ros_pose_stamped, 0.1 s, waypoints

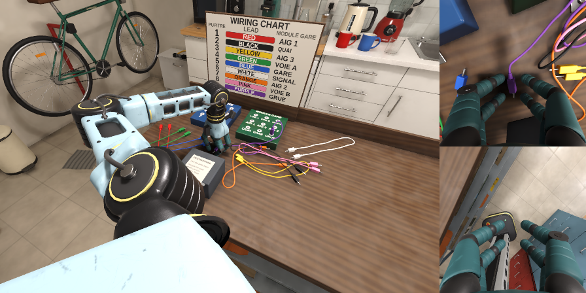R 396 -285 195, 0 0 -100, -23 -97 0, 25, tips 19 -20 131, 19 20 131, -19 20 131, -19 -20 131. L 288 569 15, 0 0 -100, 34 -94 0, 24, tips 18 20 131, 19 -20 131, -19 -20 131, -19 21 131. Base. Head 66 44. Camera 85 76 531, 29 66 -69, 92 -40 0
right_pose: {position: {x: 0.3959, y: -0.2846, z: 0.1953}, orientation: {x: -0.993, y: 0.115, z: 0.000, w: 0.000}}
right_gripper: {position: 0.0246}
right_thumb: {thumb_x: 0.0185, thumb_y: -0.0204, thumb_z: 0.1309}
right_index: {index_x: 0.0186, index_y: 0.0203, index_z: 0.1307}
right_middle: {middle_x: -0.0186, middle_y: 0.0204, middle_z: 0.1309}
right_ring: {ring_x: -0.0186, ring_y: -0.0204, ring_z: 0.1309}
left_pose: {position: {x: 0.2881, y: 0.5689, z: 0.0149}, orientation: {x: 0.985, y: 0.171, z: 0.002, w: 0.001}}
left_gripper: {position: 0.0243}
left_thumb: {thumb_x: 0.0184, thumb_y: 0.0203, thumb_z: 0.1311}
left_index: {index_x: 0.0186, index_y: -0.0202, index_z: 0.1308}
left_middle: {middle_x: -0.0186, middle_y: -0.0205, middle_z: 0.1310}
left_ring: {ring_x: -0.0186, ring_y: 0.0206, ring_z: 0.1311}
base: {forward: 0.0000, left: 0.0000, turn_left: 0.000}
head: {pan: 1.156, tilt: 0.760}

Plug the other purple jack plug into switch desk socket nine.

right_pose: {position: {x: 0.3960, y: -0.2847, z: 0.1953}, orientation: {x: -0.993, y: 0.115, z: -0.003, w: 0.003}}
right_gripper: {position: 0.0254}
right_thumb: {thumb_x: 0.0185, thumb_y: -0.0209, thumb_z: 0.1307}
right_index: {index_x: 0.0186, index_y: 0.0210, index_z: 0.1305}
right_middle: {middle_x: -0.0186, middle_y: 0.0208, middle_z: 0.1308}
right_ring: {ring_x: -0.0186, ring_y: -0.0209, ring_z: 0.1308}
left_pose: {position: {x: 0.2946, y: 0.5724, z: 0.0143}, orientation: {x: 0.985, y: 0.171, z: 0.003, w: 0.002}}
left_gripper: {position: 0.0256}
left_thumb: {thumb_x: 0.0189, thumb_y: 0.0209, thumb_z: 0.1314}
left_index: {index_x: 0.0186, index_y: -0.0200, index_z: 0.1303}
left_middle: {middle_x: -0.0186, middle_y: -0.0201, middle_z: 0.1310}
left_ring: {ring_x: -0.0186, ring_y: 0.0205, ring_z: 0.1310}
base: {forward: -0.0001, left: 0.0000, turn_left: 0.000}
head: {pan: 1.154, tilt: 0.760}
